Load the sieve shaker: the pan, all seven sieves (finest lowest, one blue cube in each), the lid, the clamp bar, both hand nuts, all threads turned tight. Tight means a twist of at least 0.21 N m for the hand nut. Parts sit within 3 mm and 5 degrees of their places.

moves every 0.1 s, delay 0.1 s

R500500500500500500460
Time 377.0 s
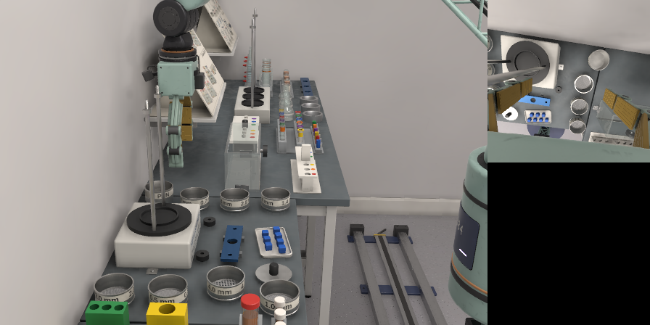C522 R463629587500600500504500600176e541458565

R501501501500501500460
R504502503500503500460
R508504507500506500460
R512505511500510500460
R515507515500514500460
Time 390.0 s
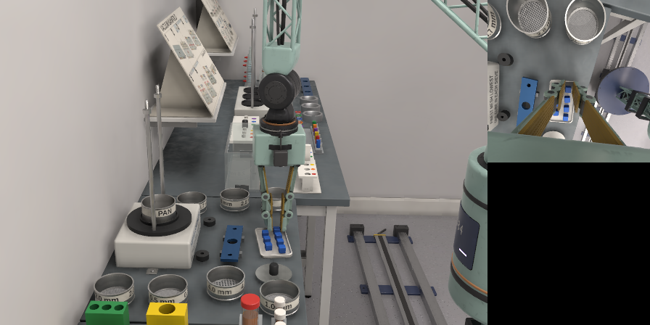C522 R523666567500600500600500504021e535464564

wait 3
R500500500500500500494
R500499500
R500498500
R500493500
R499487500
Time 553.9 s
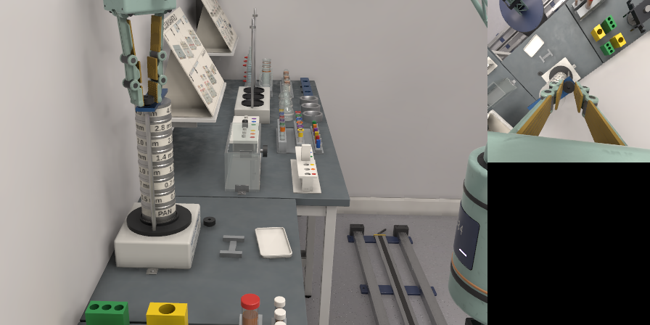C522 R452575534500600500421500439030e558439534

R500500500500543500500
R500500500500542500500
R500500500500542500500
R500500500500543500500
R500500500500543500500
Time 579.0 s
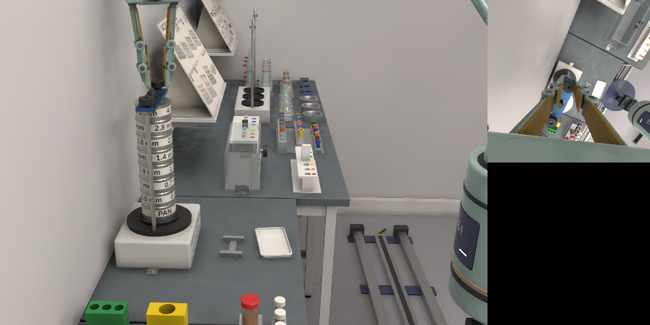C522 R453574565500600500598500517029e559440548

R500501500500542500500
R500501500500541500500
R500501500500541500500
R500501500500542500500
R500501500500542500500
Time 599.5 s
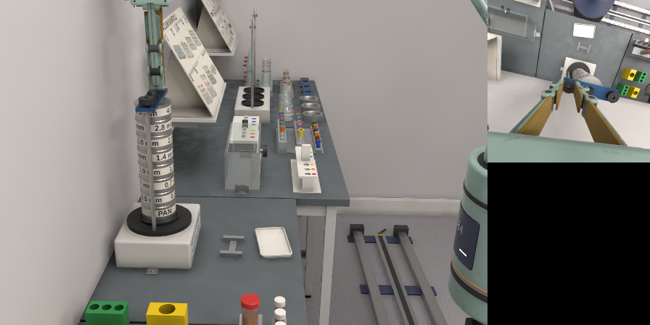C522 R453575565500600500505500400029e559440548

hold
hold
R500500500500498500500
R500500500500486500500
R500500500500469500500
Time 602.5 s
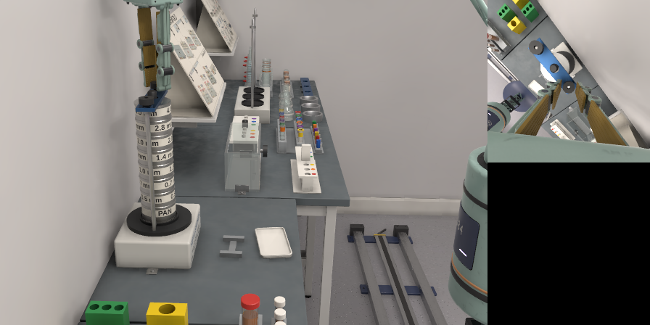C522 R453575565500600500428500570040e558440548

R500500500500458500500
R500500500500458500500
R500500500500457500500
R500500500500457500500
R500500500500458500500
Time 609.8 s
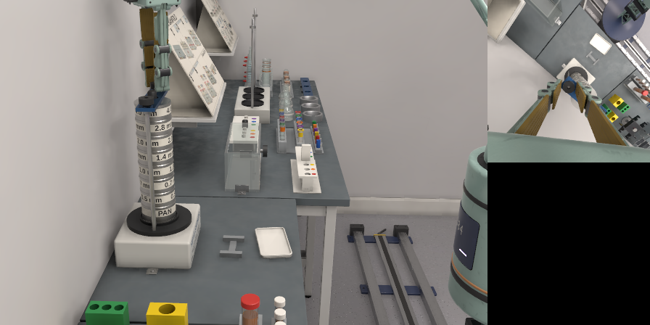C522 R453576565500600500559500420040e558440548

R500500500500459500500
R500500500500459500500
R500499500500459500500
R500499500500458500500
R500500500500458500500
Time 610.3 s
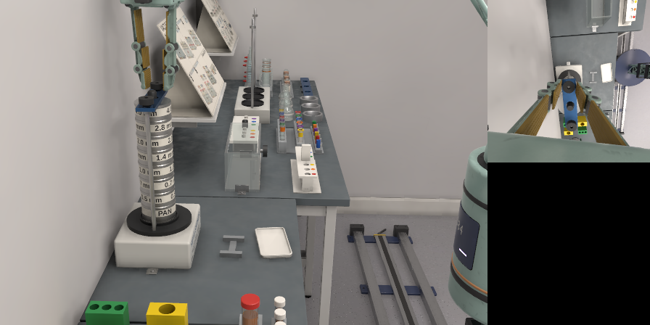C522 R453575565500600500598500483040e559440548

R500501500500459500500
R500500500500459500500
R500500500500459500500
R500500500500459500500
R500500500500459500500
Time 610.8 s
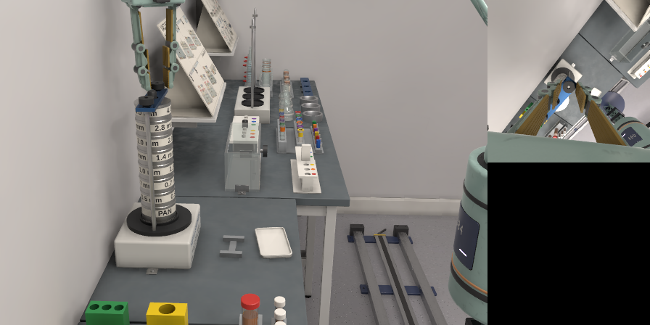C522 R453576565500600500583500555040e559440548

R500500500500458500500
R500500500501458500500
R500500500501459500500
R500500500500459500500
R500500501500459500500
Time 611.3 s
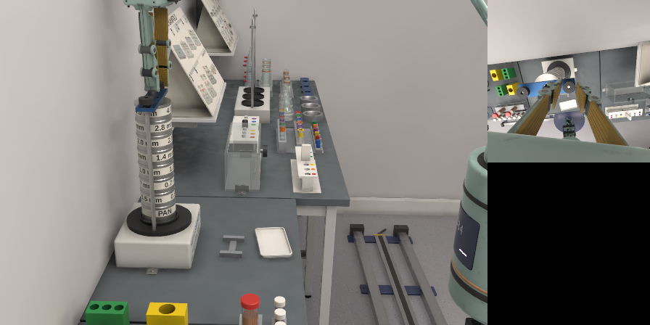C522 R453575565500600500523500597040e559440548

R500500500500459500500
R500500499500458500500
R500500500500458500500
R500500501500459500500
R500500500500459500500
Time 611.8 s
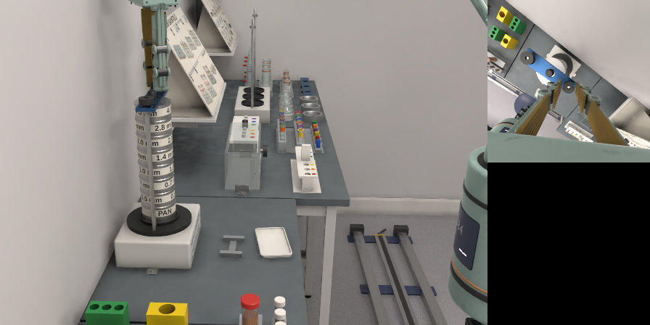C522 R453576565500600500449500586040e559440548

R500500500500459500500
R500500500500458500500
R500500500500458500500
R500500500500459500500
R500500500500459500500
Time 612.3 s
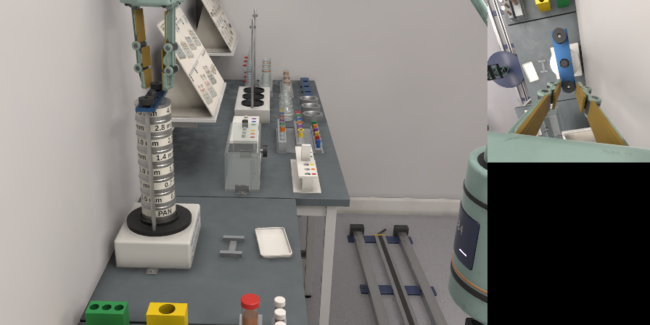C522 R453575565500600500404500528040e558440549

R500500500500459500500
R500500500500466500500
R500501500500482500500
hold
hold
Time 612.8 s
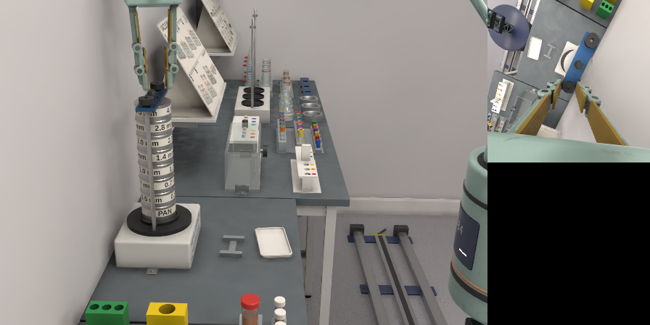C522 R453576565500600500403500474040e558440549

hold
R500499500500500500481
hold
R500500500
hold
hold
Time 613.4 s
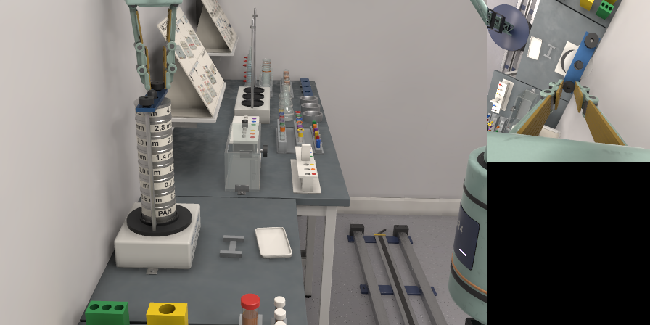C522 R453575565500600500403500475030e558440549

hold
R500500500500508500500
R500500500500524500500
R500500500500537500500
R500500500500542500500
R500500500500542500500
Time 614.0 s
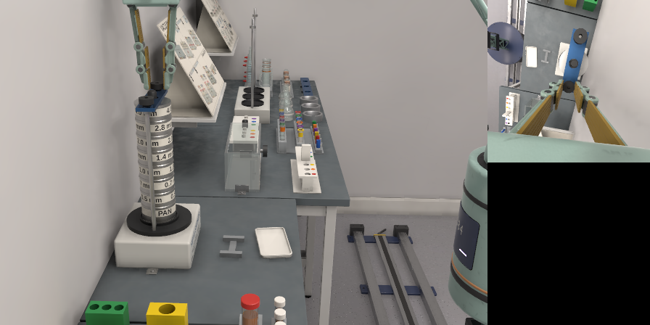C522 R453575565500600500400500505030e558440549

R500500500500542500500
R500500500500542500500
R500500500500542500500
R500500500500542500500
R500500500500542500500
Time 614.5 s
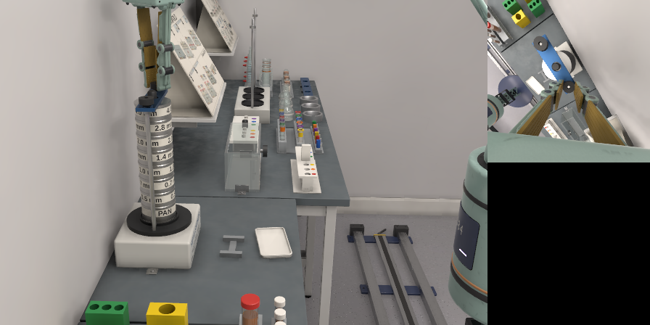C522 R453575565500600500431500573030e559440549

R500500500500542500500
R500500500500542500500
R500500500500542500500
R500500500500542500500
R500500500500542500500
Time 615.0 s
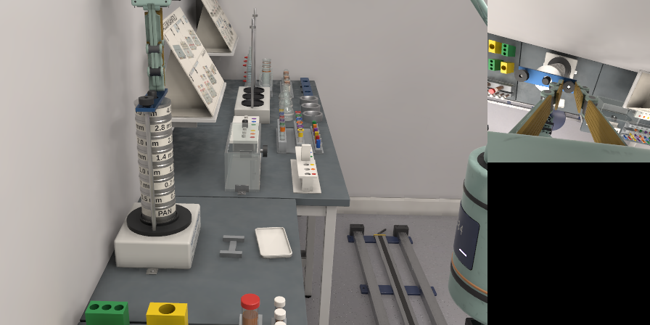C522 R453575565500600500501500600030e559439548

R500500500500542500500
R500500500500542500500
R500500500500542500500
R500500500500542500500
R500500500500539500500
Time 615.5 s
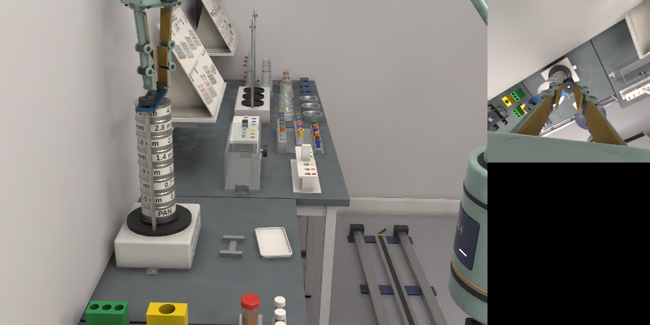C522 R453576565500600500570500571030e559440548

R500500500500532500500
R500500500500528500500
R500500500500527500500
R500500500500527500500
R500500500500527500500
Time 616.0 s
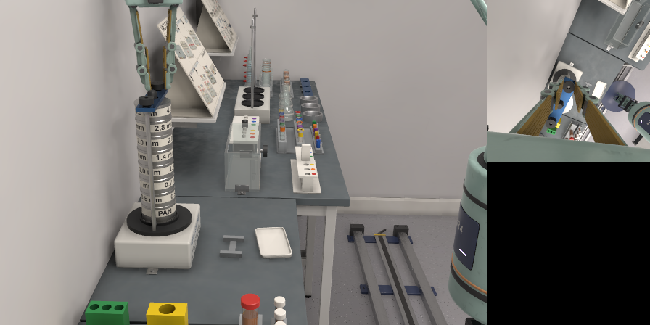C522 R453576565500600500598500521031e559440548

R500500500499526500500
R500500500499526500500
R500500501500526500500
R500500500500526500500
R500500500500526500500
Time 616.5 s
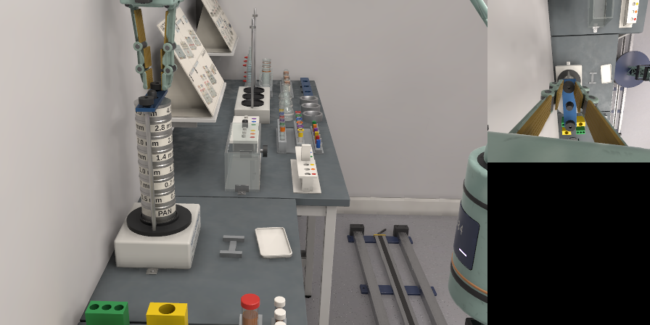C522 R453576565500600500596500473029e558440549

R500500500500527500500
R500500500500522500500
R500500500500512500500
hold
hold
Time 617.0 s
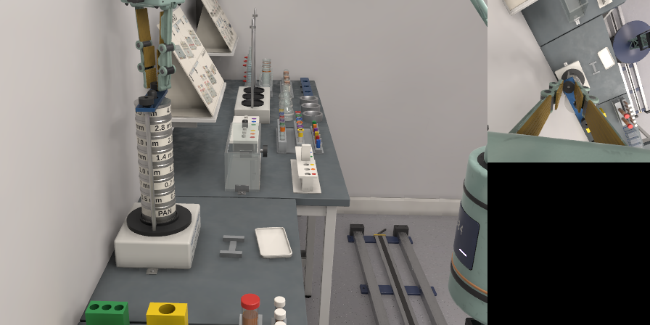C522 R453576565500600500581500441030e558440549

R500500500500501500515
hold
hold
hold
hold
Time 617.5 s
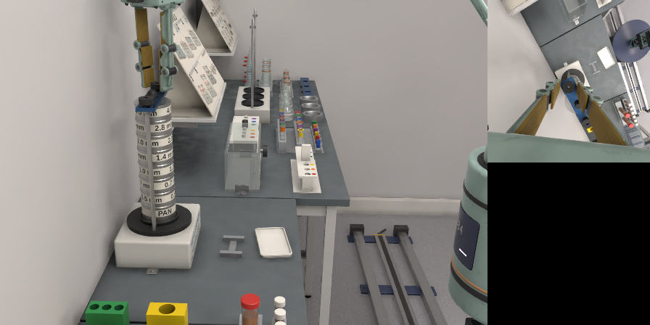C522 R453576565500600500580500440046e558440548

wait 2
R500499500
R500498500
R500493500
R501486500
R504476500
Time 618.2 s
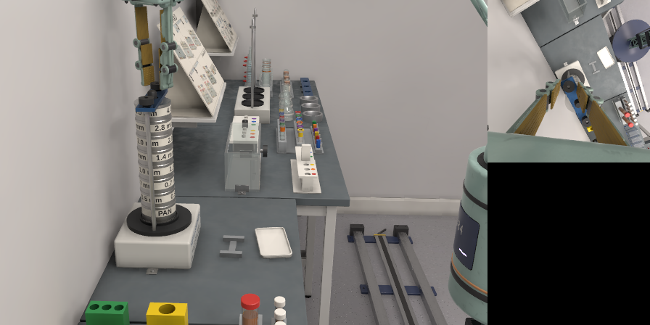C522 R453574565500600500580500440046e559439548

R509470500
R522475499
R535484498
R547492498
R552494498
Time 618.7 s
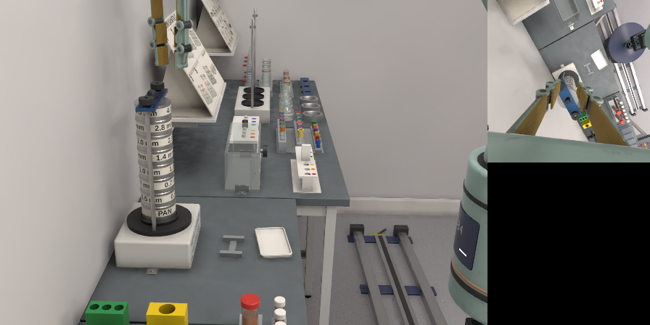C522 R464562564499600500580501440046e570432547

R551495498
R546496497
R534498498
R521499499
R509499500
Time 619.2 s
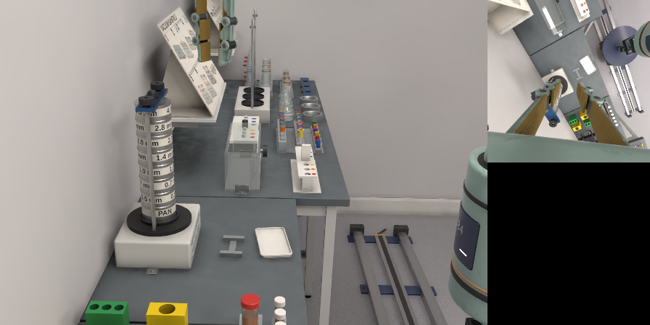C522 R487561563498600500580502440046e590421545

hold
hold
hold
hold
hold
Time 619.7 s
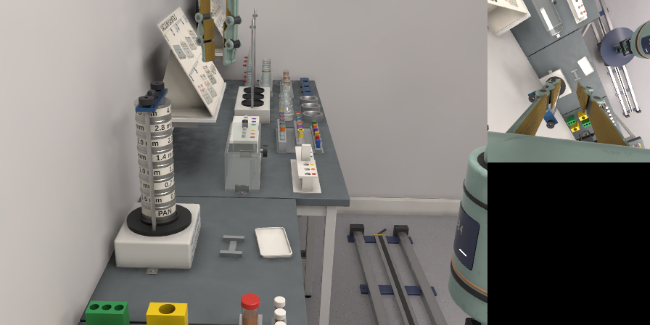C522 R488560563500600500580500440046e591421545

hold
hold
hold
hold
hold
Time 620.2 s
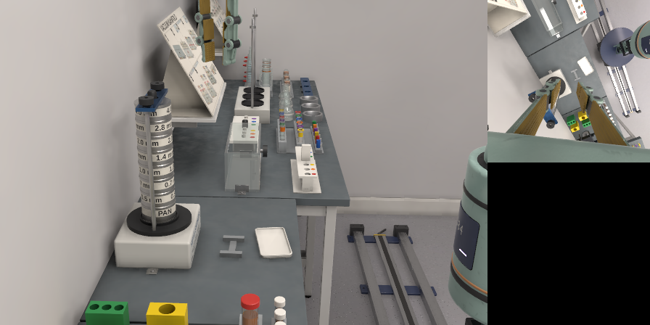C522 R488560563500600500580500440046e591421545

hold
hold
hold
hold
hold
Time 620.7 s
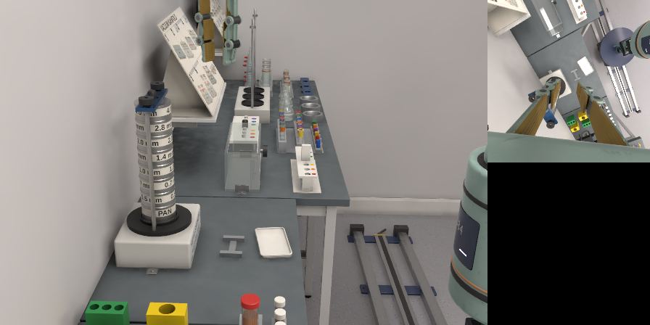C522 R488560563500600500580500440046e591421545

done
